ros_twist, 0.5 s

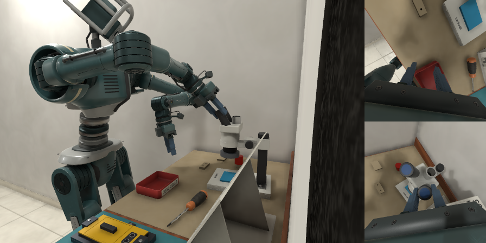R 510 75 293, 62 27 -74, 75 -48 45, 30. L 303 83 123, 19 5 -98, 63 -77 9, 44. Base. Camera 631 -758 418, -31 93 -18, 95 31 -2

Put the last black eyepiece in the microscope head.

right_twist: {linear: {x: 0.001, y: 0.000, z: -0.002}, angular: {x: 0.00, y: 0.00, z: 0.00}}
right_gripper: {position: 0.044}
left_twist: {linear: {x: 0.000, y: 0.000, z: 0.000}, angular: {x: 0.00, y: 0.00, z: 0.00}}
left_gripper: {position: 0.044}
cmd_vel: {linear: {x: 0.000, y: 0.000}, angular: {z: 0.000}}
